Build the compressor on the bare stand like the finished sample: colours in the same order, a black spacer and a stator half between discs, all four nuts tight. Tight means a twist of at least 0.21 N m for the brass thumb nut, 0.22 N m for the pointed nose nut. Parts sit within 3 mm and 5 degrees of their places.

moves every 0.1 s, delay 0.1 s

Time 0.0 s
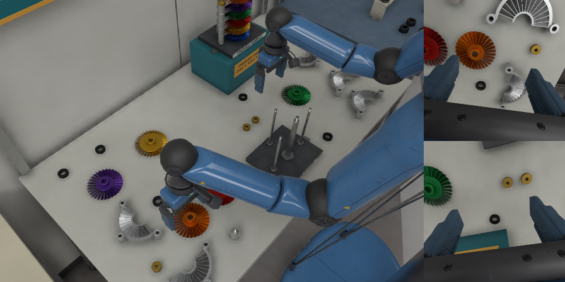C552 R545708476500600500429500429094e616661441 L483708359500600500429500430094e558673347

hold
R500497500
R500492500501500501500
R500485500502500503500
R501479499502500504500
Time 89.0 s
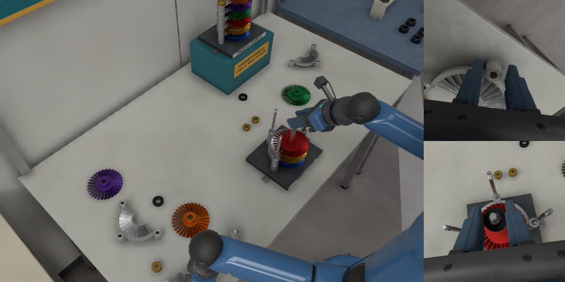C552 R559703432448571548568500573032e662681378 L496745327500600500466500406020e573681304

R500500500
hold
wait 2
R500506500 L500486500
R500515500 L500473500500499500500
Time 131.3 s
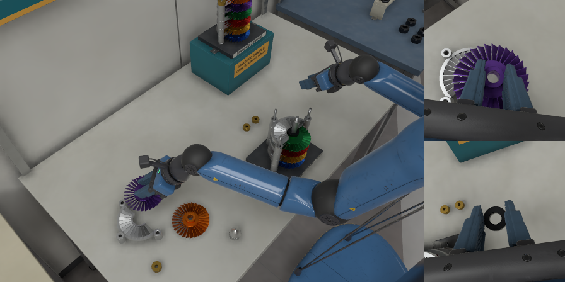C552 R575706475456571555578500562030e673682414 L455717385430571511515500599027e572679347

L556472519500510500500
L557472519500510500500
L558472519500510500500
L558471519500510500500
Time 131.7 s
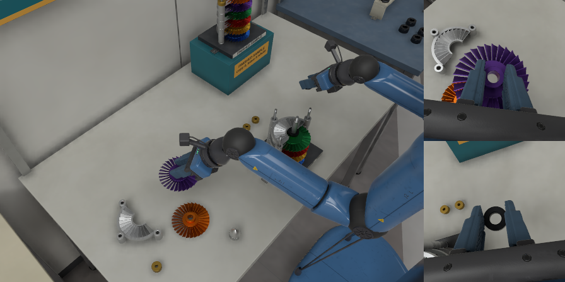C552 R575706475456571555578500562030e673682414 L481704393433571521530500595027e589682340

L557471519500510500500
L557472519500510500500
L558474519500511500500
L559476520501512499500
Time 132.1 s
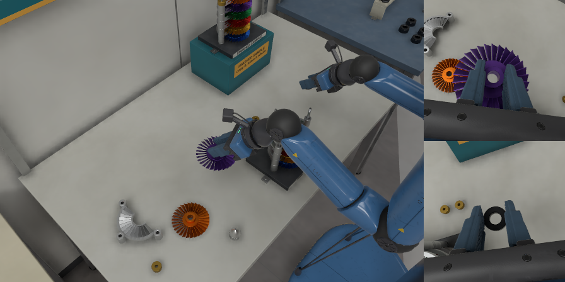C552 R575706475456571555578500562030e673682414 L507692402436571531544501590027e599681333

L560484520501514499500
L561493521500516500500
L563501521500518500500
L564507521500520499500
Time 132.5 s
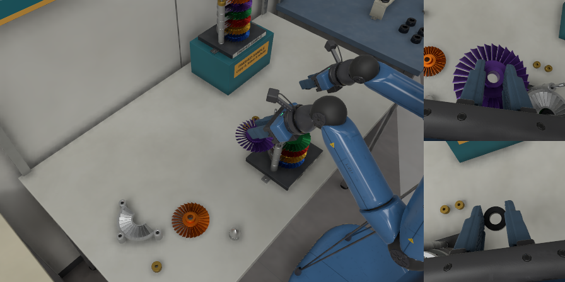C552 R575706475456571555578500562030e673682414 L534686411444570544563501578027e603680321

L562509521500520499500
L557508519500518499500
L543506514500514499500
L527504509501509500500
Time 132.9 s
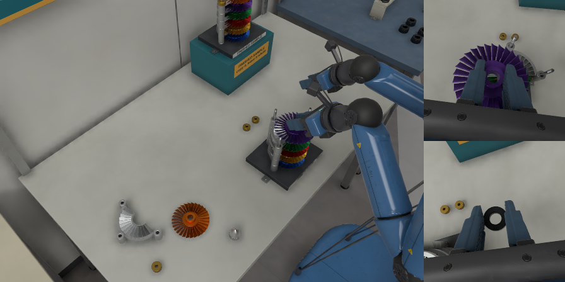C552 R575706475456571555578500562030e673682414 L560689419459571557582501558027e599678313

L513503505501505500500
hold
hold
hold
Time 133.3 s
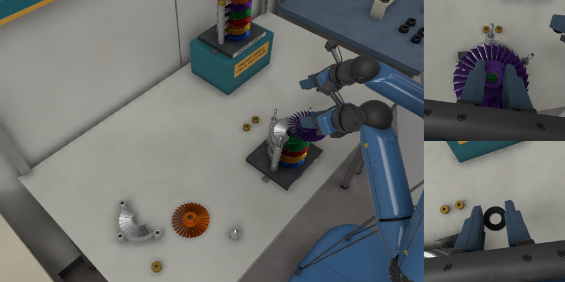C552 R575706475456571555578500562030e673682414 L564690421463571560585500553027e598678312

L497499506
L494499513
L492500521
L490500525
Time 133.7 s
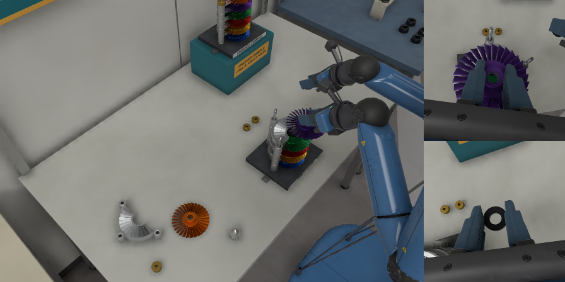C552 R575706475456571555578500562030e673682414 L563690425463571560585500552027e598680318

L491502520
L495505512
L498509505
L500513500
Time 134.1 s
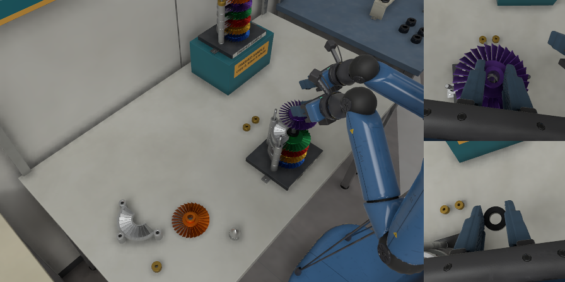C552 R575706475456571555578500562030e673682414 L559692433463571560585500553027e597681324

L500516498
L500516499
L500512500
L500508500
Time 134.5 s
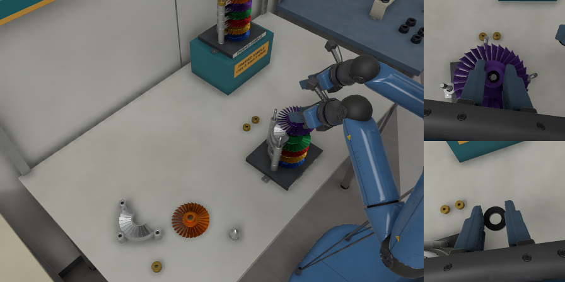C552 R575706475456571555578500562030e673682414 L559699432463571560585500553027e597680322

L500504500
hold
hold
L500505500
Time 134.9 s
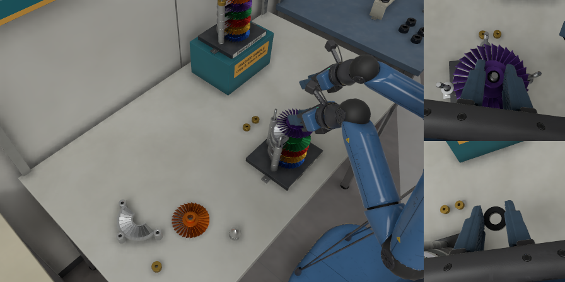C552 R575706475456571555578500562030e673682414 L559701432463571560585500553027e597680322

L500512500
L500516500
L500517500
L500513500
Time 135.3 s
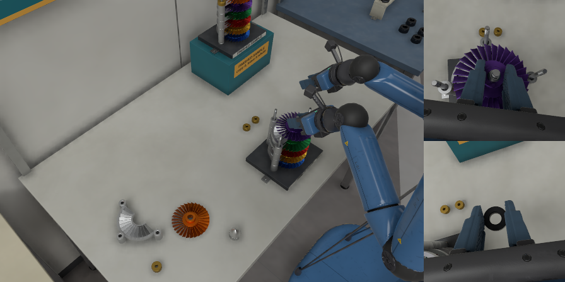C552 R575706475456571555578500562030e673682414 L559706432463571560585500553027e598680320

L500506500500500500515
L500502500500500500514
hold
hold
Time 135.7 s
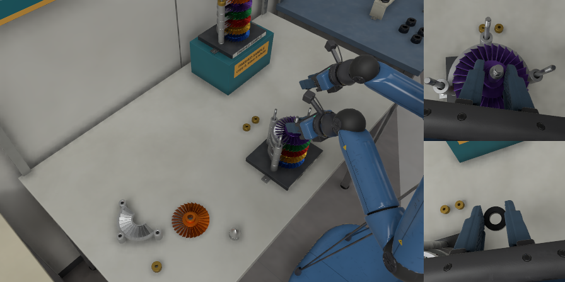C552 R575706475456571555578500562030e673682414 L559709432463571560585500553042e598680320

L501499499
L503495495
L505489490500499499494
L508482483501497498500
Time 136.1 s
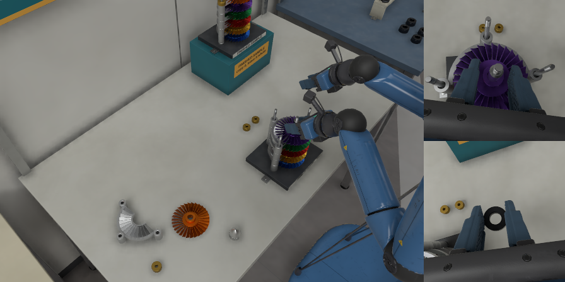C552 R575706475456571555578500562030e673682414 L560708431463571560585500553035e598679318

R500499498 L507477478503494495500
R497494492500497500500 L497480477507484488500
R493488483500494500500 L486485478512474481500
R488479469500490500500 L476490480516466476500
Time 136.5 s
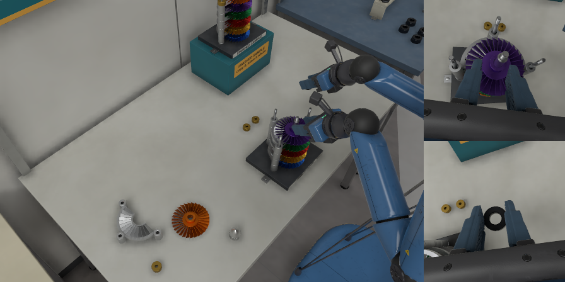C552 R574704472454571554576500565030e673682414 L560699421462571559573484567035e601678311

R483472457500485500500 L469495481519461473500
R480471449500482500500 L467496482521459472500
R479474445500482500500 L467496482521459472500
R479487446499482500500 L467496482522459473500
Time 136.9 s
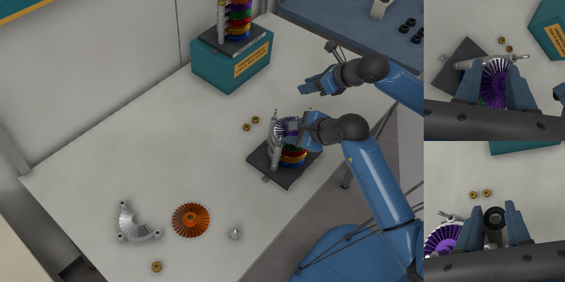C552 R566692452443571543560499580030e671682416 L547696413457571556509442581035e608677312

R480499450499483500500 L467496482523459473500
R485506462499487500500 L467495482523458473500
R491507475499492500500 L468495482523458474500
R496505488500496500500 L468496482524459475500
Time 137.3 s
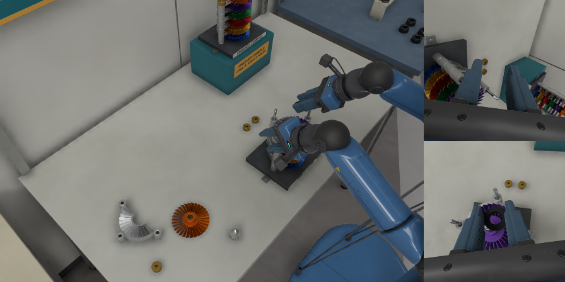C552 R559692433436571529541500591030e670682416 L532694405452571552439431539035e612678319

L467496482525459476500
L468497481526458476500
L468499482526459476500
L469503482526459476500
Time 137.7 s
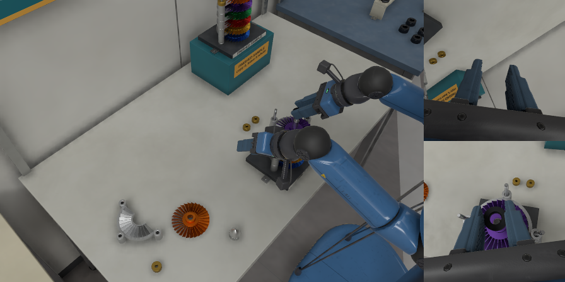C552 R558693431435571528539500592030e670682416 L518693396447570548415459466035e610680327

L470508483527458477500
L471514484528458478500
L473518484528459479500
L474519484528459479500
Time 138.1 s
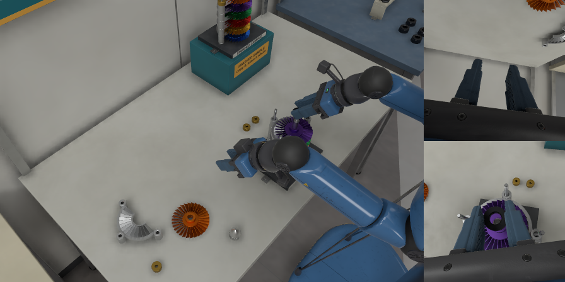C552 R558693431435571528539500592030e670682416 L504698389443570543451512414035e606681332

L474520484529458480500
L473520485530458481500
L473521485530459481500
L473520484530459482500
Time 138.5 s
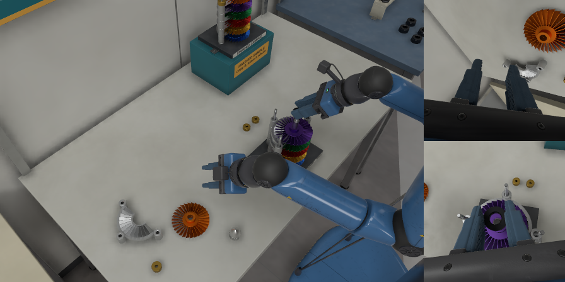C552 R558693431435571528539500592030e670682416 L492707382440571537519558421035e601681335

L474520484531458483500
L474520485531458484500
L474521484532459484500
L474520484532459485500
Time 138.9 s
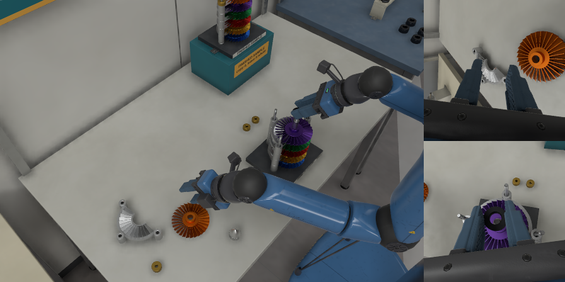C552 R558693431435571528539500592030e670682416 L480717375436571531570570484035e593682338

L473520484532458485500
L473520485533458486500
L474520485532459487500
L476519485531461488500
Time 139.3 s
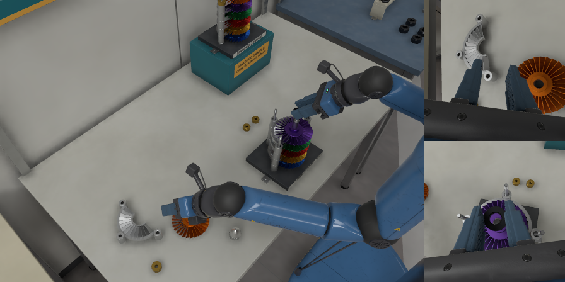C552 R558693431435571528539500592030e670682416 L468726368434571525568541561035e584681339

L478517487528465490500
L484512490521474493500
L491507494514483496500
L496503497507491498500
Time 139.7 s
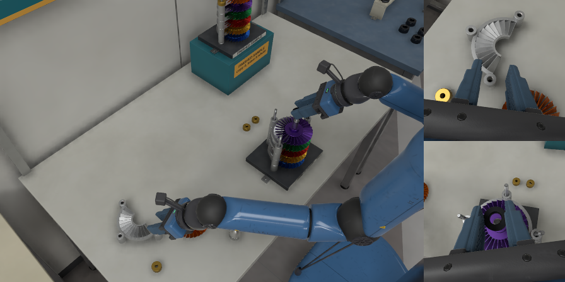C552 R558693431435571528539500592030e670682416 L459733363433571521534503594035e577680340

hold
hold
hold
hold
R500503499 L500507500
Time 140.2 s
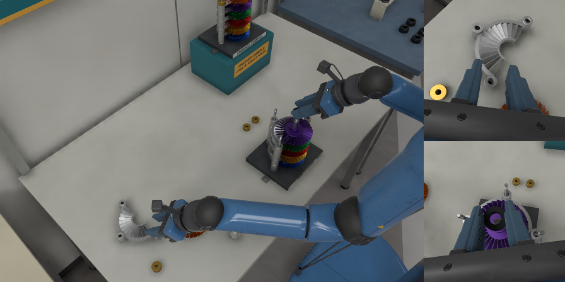C552 R558693431435571528539500592030e670682416 L458733362433571521529500596035e576680340

R501508499500500501500 L500515500
R501512499 L500522501
R501514499 L500525501499500501500
R500516500 L500519500
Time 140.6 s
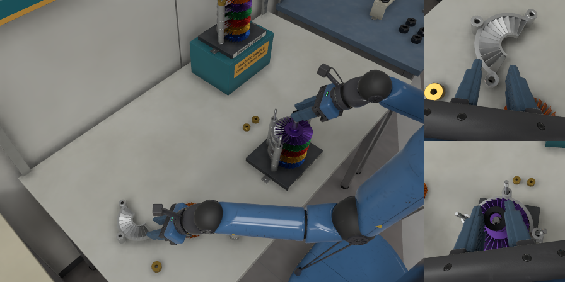C552 R559697431435570528539500592030e673682416 L458741363433571521529500596035e574680340

R500515500 L500511500500500500465
R501511500 L501506500
R500507500
R500504500
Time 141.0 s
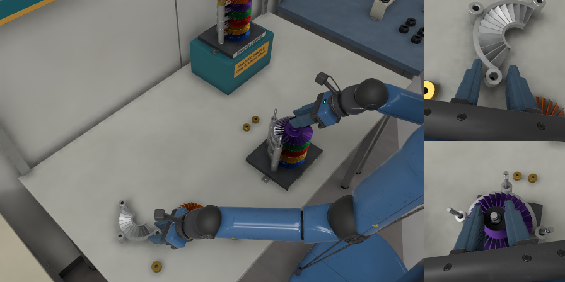C552 R559703431435570528539500592030e674682416 L458746363432571520529500596035e573679340

hold
L500500500
hold
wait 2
R500503500 L500487499
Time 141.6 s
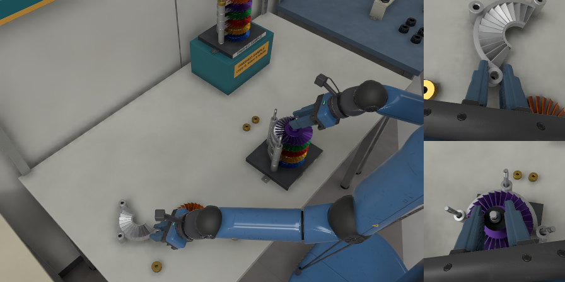C552 R559703431435570528539500592030e674682416 L458746363432571520529500596020e573679340

R500506500 L500473499
R500507500 L500468500
R500506500500500500519 L500470500
L500482500
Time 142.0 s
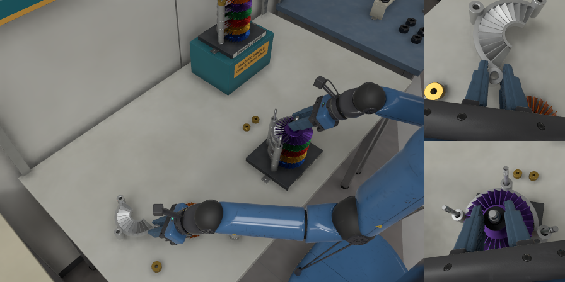C552 R558706431435570528539500592030e675681416 L458735362433571520529500596020e576680340

L499494500
hold
hold
R501500500
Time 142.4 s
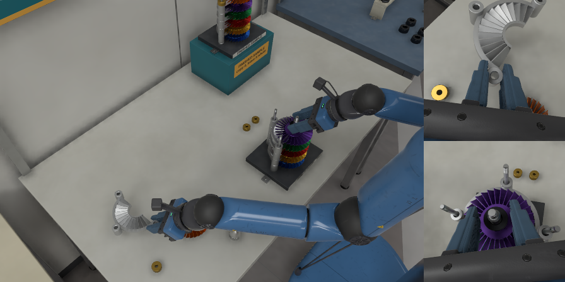C552 R558707431435571528539500592049e675681416 L458732362433571520529500596020e576680340

hold
hold
hold
hold
R504495498 L508495505501504501500
